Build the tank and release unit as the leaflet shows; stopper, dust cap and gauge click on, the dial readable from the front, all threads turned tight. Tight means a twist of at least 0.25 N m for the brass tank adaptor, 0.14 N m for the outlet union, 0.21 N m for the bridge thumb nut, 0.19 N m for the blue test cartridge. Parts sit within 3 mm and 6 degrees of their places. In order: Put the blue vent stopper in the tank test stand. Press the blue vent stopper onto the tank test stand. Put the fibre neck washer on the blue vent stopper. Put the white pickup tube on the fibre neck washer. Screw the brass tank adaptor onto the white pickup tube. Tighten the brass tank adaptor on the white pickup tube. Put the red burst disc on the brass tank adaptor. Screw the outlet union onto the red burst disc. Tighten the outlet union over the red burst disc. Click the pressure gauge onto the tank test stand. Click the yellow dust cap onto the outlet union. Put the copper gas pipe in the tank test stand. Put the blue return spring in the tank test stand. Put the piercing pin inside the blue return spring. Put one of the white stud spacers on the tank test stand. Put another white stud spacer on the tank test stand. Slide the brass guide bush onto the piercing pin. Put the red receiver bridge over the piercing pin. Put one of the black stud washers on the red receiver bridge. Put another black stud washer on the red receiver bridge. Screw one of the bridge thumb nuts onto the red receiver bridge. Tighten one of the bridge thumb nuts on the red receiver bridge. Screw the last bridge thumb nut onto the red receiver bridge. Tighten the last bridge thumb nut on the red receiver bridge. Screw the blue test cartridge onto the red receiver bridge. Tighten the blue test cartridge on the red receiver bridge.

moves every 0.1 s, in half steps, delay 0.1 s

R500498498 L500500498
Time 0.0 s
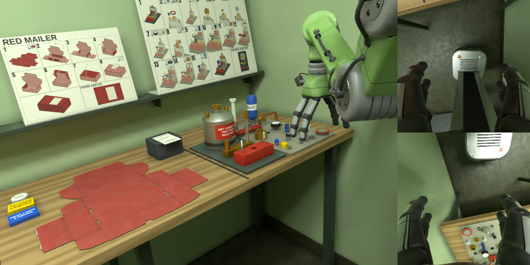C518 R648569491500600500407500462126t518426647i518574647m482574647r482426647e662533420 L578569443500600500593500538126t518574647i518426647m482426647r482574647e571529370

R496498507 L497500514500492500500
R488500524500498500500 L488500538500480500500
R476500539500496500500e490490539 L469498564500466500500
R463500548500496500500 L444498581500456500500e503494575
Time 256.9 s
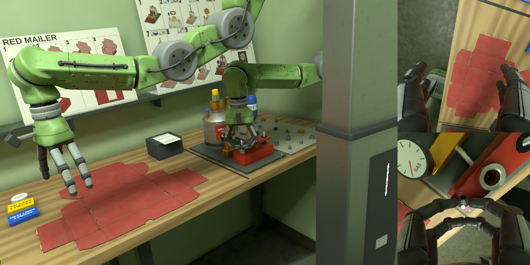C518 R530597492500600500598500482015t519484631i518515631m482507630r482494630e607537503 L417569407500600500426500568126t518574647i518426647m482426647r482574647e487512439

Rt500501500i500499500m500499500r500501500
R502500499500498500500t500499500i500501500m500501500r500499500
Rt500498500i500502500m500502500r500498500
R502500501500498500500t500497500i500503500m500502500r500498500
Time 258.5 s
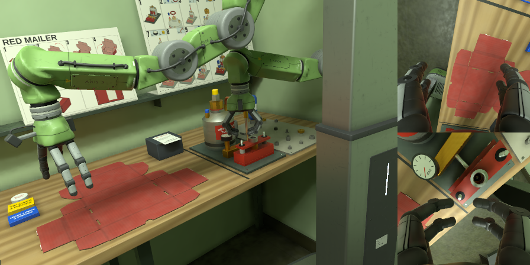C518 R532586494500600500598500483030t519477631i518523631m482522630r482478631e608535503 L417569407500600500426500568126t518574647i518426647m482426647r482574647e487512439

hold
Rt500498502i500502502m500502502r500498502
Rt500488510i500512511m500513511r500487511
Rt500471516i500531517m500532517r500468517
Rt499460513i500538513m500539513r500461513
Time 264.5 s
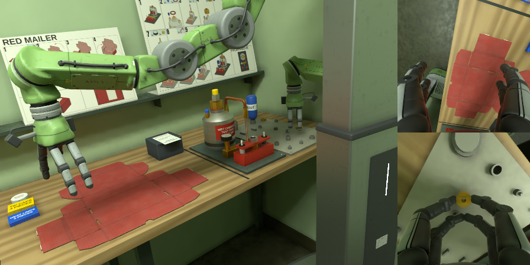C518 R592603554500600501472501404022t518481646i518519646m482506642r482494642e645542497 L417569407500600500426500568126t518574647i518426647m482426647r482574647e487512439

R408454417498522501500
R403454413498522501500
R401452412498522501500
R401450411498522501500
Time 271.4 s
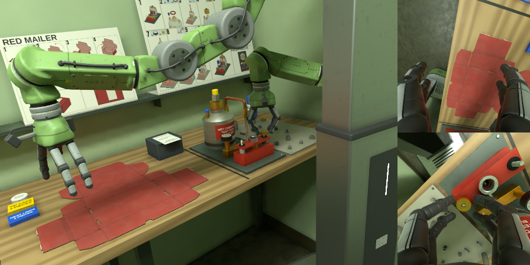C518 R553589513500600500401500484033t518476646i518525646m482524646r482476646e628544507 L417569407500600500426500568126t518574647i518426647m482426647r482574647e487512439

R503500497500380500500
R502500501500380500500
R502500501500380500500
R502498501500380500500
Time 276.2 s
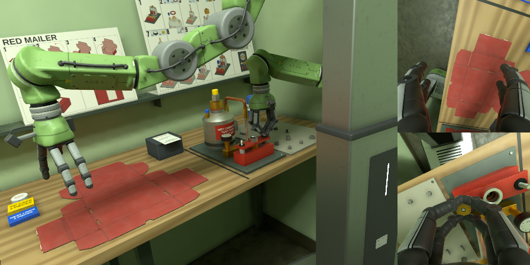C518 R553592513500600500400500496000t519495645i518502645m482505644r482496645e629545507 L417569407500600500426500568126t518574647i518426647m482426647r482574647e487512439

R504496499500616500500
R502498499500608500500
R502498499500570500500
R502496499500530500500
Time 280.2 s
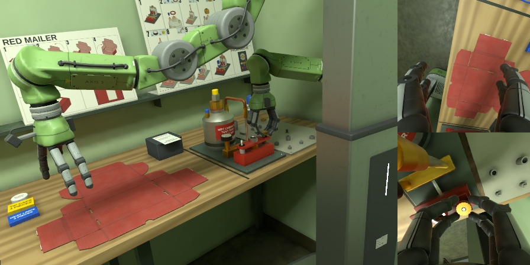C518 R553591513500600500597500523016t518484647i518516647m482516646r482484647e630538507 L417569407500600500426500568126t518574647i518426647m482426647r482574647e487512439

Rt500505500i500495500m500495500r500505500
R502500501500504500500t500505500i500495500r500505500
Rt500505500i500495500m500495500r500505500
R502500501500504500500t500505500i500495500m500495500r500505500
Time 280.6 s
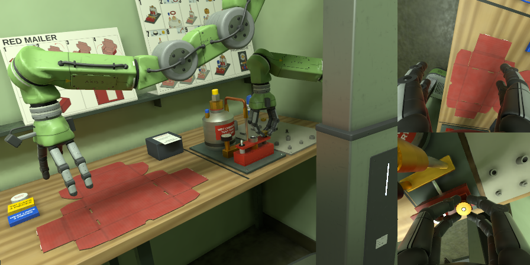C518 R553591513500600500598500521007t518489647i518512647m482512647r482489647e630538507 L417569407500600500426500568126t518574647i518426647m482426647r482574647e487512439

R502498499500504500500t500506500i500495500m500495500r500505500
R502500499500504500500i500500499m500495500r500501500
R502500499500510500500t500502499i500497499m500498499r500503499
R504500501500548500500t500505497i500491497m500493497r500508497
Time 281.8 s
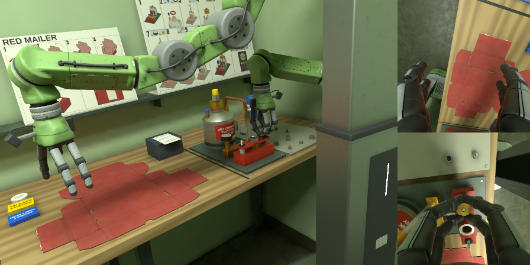C518 R553592513500600500531500405000t519494646i518506646m482506646r482495646e630542507 L417569407500600500426500568126t518574647i518426647m482426647r482574647e487512439

R502498501500616500500
R502498501498616499500
R502498499500616500500
R502498499500616500500
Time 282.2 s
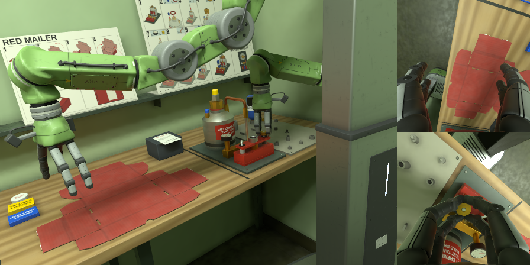C518 R553592513500600500451500413000t519494646i518506646m482506646r482495646e629544507 L417569407500600500426500568126t518574647i518426647m482426647r482574647e487512439

R502498499500616500500
R502498499500616500500
R502498499500616500500
R502498499500616500500
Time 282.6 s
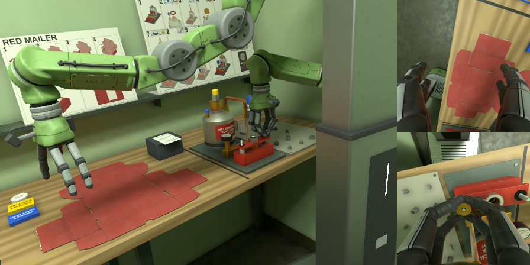C518 R553592513500600500403500476000t519494646i518506646m482506646r482495646e629545507 L417569407500600500426500568126t518574647i518426647m482426647r482574647e487512439

R502498499499616502500
R502498499499616502500
R502498499500608500500
R502498499500570500500
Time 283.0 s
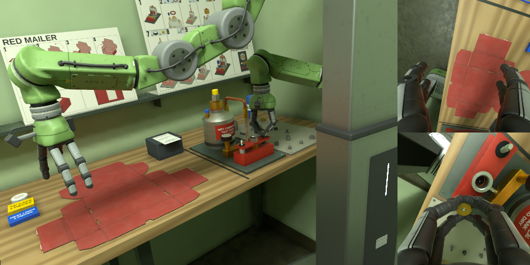C518 R553592513500600500416500555000t519494646i518506646m482506646r482495646e629546507 L417569407500600500426500568126t518574647i518426647m482426647r482574647e487512439

R502498499500528500500
Rt499508496i500489495m500489495r500511495
Rt499509496i500487494m500488494r500512494
Rm500487494r500513494
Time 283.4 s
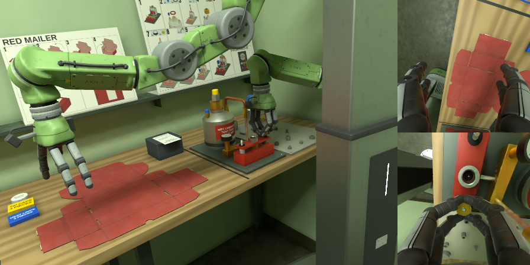C518 R553592513500600500430500571000t519494646i518506646m482507646r482495646e629546507 L417569407500600500426500568126t518574647i518426647m482426647r482574647e487512439

R502498499500498500500t500505497i500492496m500492496r500507496
R502498499500496500500t500496499i500502499m500502499r500497499
R502498499500496500500t499490501i500509501m500508501r500490501
R502498499500488500500t499491501i500510501m500509501r500489501
R502498501500452500500t500494501i500510501m500509501r500490501
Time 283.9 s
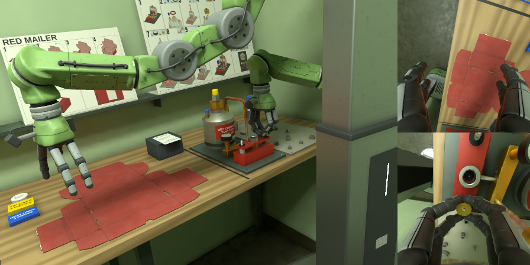C518 R553592513500600500428500569007t519488646i518511646m482511646r482489646e629546507 L417569407500600500426500568126t518574647i518426647m482426647r482574647e487512439

R502500501500412500500i500505500m500504500r500495500
R502500501500388500500t500499500i500501500m500501500r500499500
R502500501500384500500m500499500r500501500
R502498501499384502500
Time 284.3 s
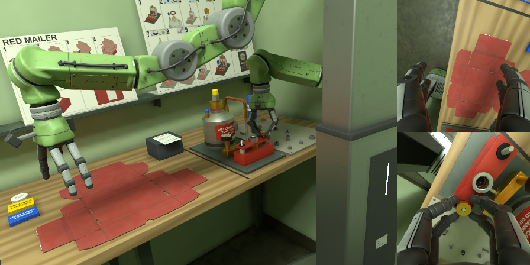C518 R553592512500600500401500514017t519484647i518517646m482517646r482483646e629545507 L417569407500600500426500568126t518574647i518426647m482426647r482574647e487512439

R502498501499384502500
R502500499500384500500
R502500501500384500500
R502500501500384500500
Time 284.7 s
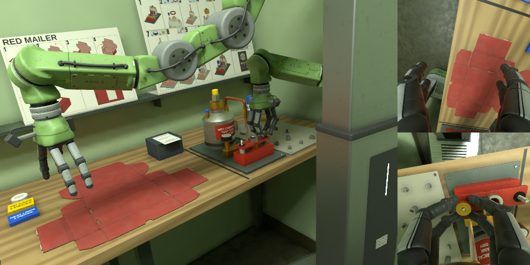C518 R553591512500600500422500437017t518484647i518516646m482516646r482484646e629544507 L417569407500600500426500568126t518574647i518426647m482426647r482574647e487512439

R502500501500384500500
R502500499500384500500
R502498499500384500500
R502498501499382502500
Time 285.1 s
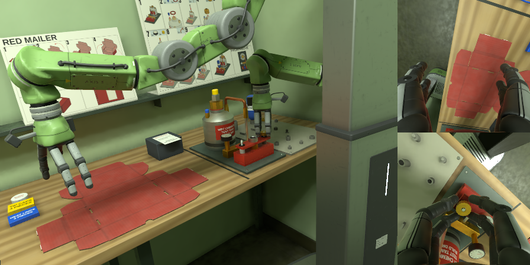C518 R553592512500600500493500400017t518484647i518516646m482516646r482484646e629543507 L417569407500600500426500568126t518574647i518426647m482426647r482574647e487512439

R502500501499382502500
R502500501500384500500
R502498501502384501500
R502498501500384500500
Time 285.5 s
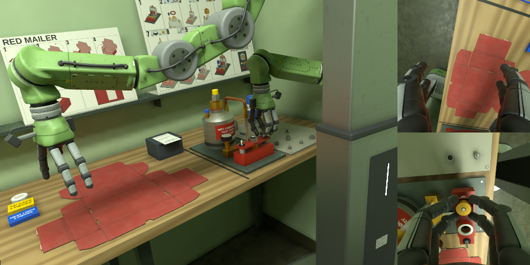C518 R553592513500600500569499428017t518484647i518516646m482516646r482484646e629541507 L417569407500600500426500568126t518574647i518426647m482426647r482574647e487512439

R502500499500384500500
R502500501499384502500
R502500501499392502500
R504500501500430500500
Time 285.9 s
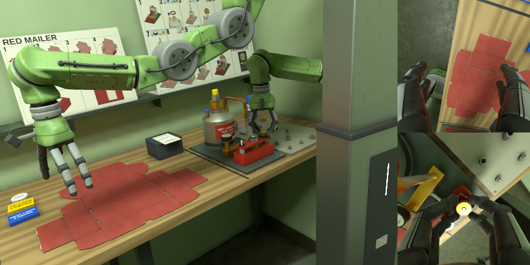C518 R553592513500600500600500501017t518484647i518516646m482516646r482484646e630539507 L417569407500600500426500568126t518574647i518426647m482426647r482574647e487512439

R502498501500472500500
Re502490499
hold
hold
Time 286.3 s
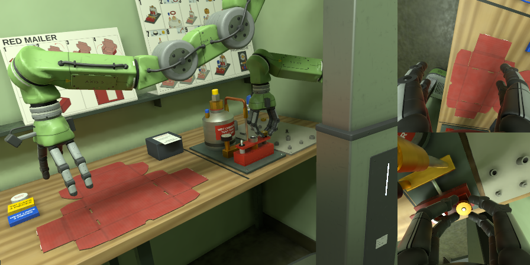C518 R553592513500600500597500523017t518484647i518516646m482516646r482484646e630538507 L417569407500600500426500568126t518574647i518426647m482426647r482574647e487512439

Rt500503500i500498500m500498500r500502500
R502500501500502500500t500505500i500496500m500496500r500504500
R502500501500504500500t500505500i500496500m500495500r500504500
R502498501500504500500t500505500i500495500m500495500r500504500
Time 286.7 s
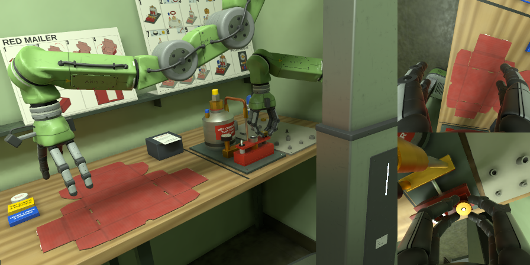C518 R553592513500600500598500522011t518488647i518514646m482514646r482486646e630538507 L417569407500600500426500568126t518574647i518426647m482426647r482574647e487512439

R502498499499504502500t500505500i500495500m500495500r500504500
R502500499500504500500t500503500i500495500m500495500r500504500
R502500499500504500500t500500499i500495500m500500499r500504500
R502500501500512500500i500494500m500501500r500505500
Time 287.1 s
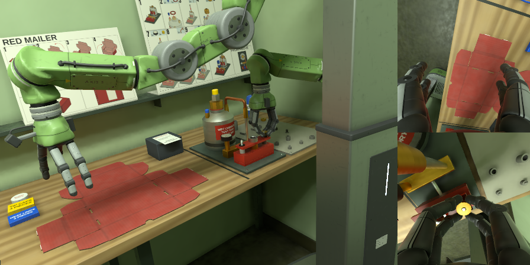C518 R553591513500600500598500519003t519491647i518510647m482509647r482490647e630538507 L417569407500600500426500568126t518574647i518426647m482426647r482574647e487512439

R502500501500548500500r500505500
R502500499500588500500t500504499i500495498m500496499r500503499
R502500499500610500500t500507498i500491495m500490496r500507496
R502500499500616500500t500511496i500486492m500485493r500513493
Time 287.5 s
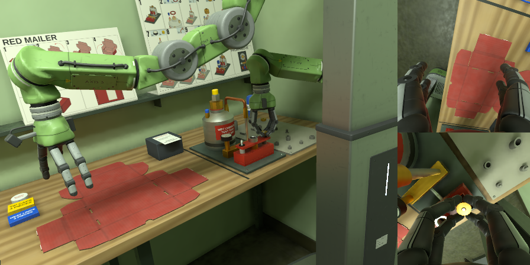C518 R554592513500600500597500477000t519491646i518507647m482509646r482493647e630540507 L417569407500600500426500568126t518574647i518426647m482426647r482574647e487512439

R502500501500616500500t500510496i500485493m500486494r500514493
R502498501500616500500i500486493
R502498501500616500500
R502498501500616500500t499509496
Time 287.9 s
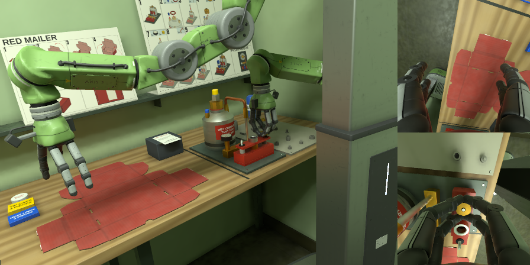C518 R553592513500600500550500413000t519494646i518506646m482506645r482494646e630542507 L417569407500600500426500568126t518574647i518426647m482426647r482574647e487512439

R502498501500616500500
R502498501500616500500
R502498501500616500500i500485493m500487494
R502498501500616500500
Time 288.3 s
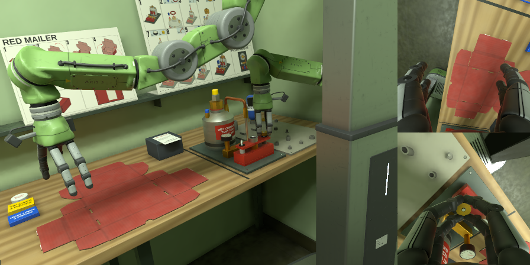C518 R553592513500600500470500405000t519494646i518506646m482506645r482494646e630543507 L417569407500600500426500568126t518574647i518426647m482426647r482574647e487512439

R502498501500616500500
R502498501500616500500
R502498499500616500500
R502500499500616500500
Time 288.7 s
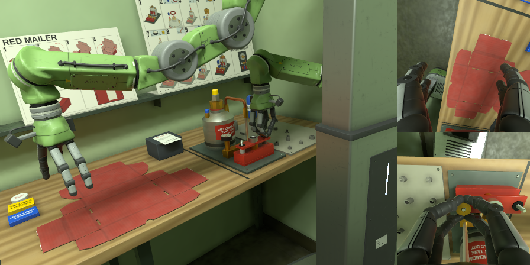C518 R553592513500600500410500457000t519494646i518506646m482506645r482494646e629545507 L417569407500600500426500568126t518574647i518426647m482426647r482574647e487512439

R502498499500616500500
R502498499500616500500
R502498499499616502500
R502498499499608502500
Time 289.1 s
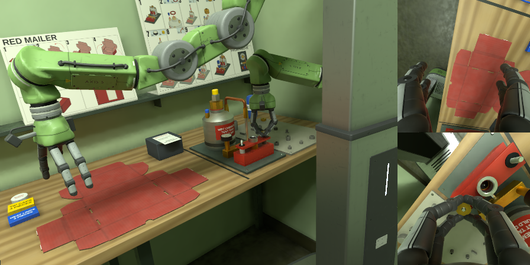C518 R553592513500600500407500536000t519494646i518506646m482506645r482494646e629546507 L417569407500600500426500568126t518574647i518426647m482426647r482574647e487512439

R502498499500570500500
R502498499500528500500
hold
Rt500506497i500490495m500492496r500510496
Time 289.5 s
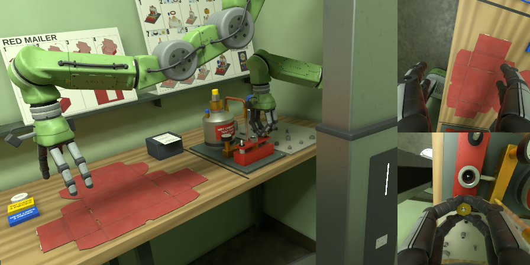C518 R553592513500600500430500571000t519494646i518506647m482506645r482494646e629546507 L417569407500600500426500568126t518574647i518426647m482426647r482574647e487512439

Ri500489495m500491496
R502498499500498500500t500503498i500494496m500495497r500506497
R502498499500496500500t499496500i500503499m500503500r500497499
R502498499500496500500t499491501i500509500m500509501r500491500
R502498499500488500500t500490501i500509500m500510501r500490500
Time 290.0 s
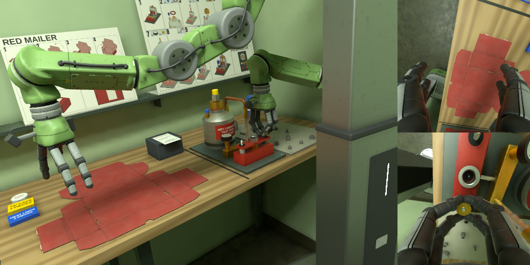C518 R553592513500600500428500570000t519492646i518508646m482508645r482492646e629546507 L417569407500600500426500568126t518574647i518426647m482426647r482574647e487512439

R502498501500452500500t500492501i500509501m500509501r500491501
R502500501500412500500t500498500i500504501r500496501
R502500501500390500500i500501500m500501500r500500501
R502500501500384500500i500499500m500499500r500501500
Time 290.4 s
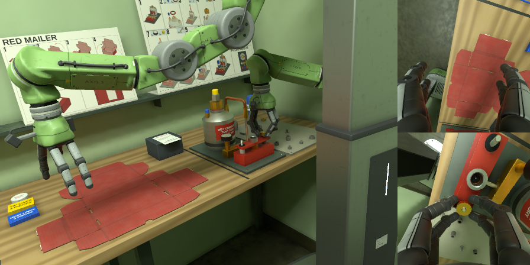C518 R553592513500600500406500534018t518483647i518517647m482517647r482483647e629546507 L417569407500600500426500568126t518574647i518426647m482426647r482574647e487512439

R502500501500384500500
R502500501500382500500
R504500499500382500500
R502498501500384500500
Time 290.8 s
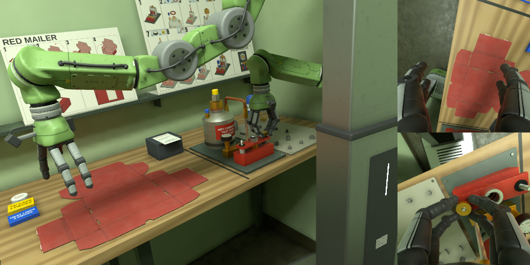C518 R553592513500600500411500454017t518484647i518516647m482516646r482484647e629545507 L417569407500600500426500568126t518574647i518426647m482426647r482574647e487512439

R502500501500384500500
R500500500500384500500
R502500499500384500500
R502498499500384500500
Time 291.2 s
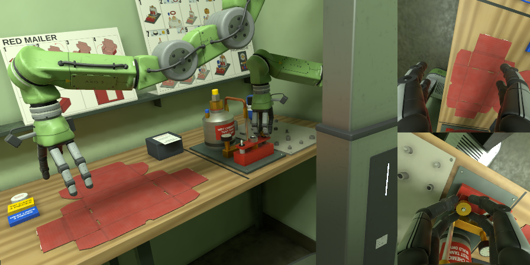C518 R553592513500600500474500404017t518484647i518516647m482516646r482484647e629543507 L417569407500600500426500568126t518574647i518426647m482426647r482574647e487512439

R502498501500384500500
R502500501500384500500
R502500501500384500500
R502500501500384500500
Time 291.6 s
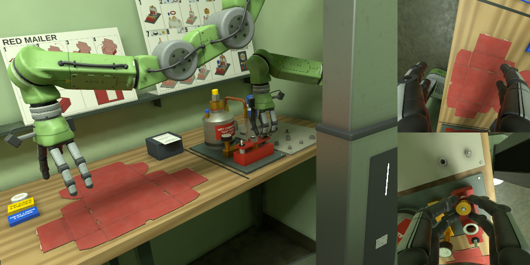C518 R553592513500600500553500415017t518484647i518516647m482516646r482484647e629541507 L417569407500600500426500568126t518574647i518426647m482426647r482574647e487512439

R502498501499384502500
R504500501500384500500
R504500501500384500500
R502500499500390500500
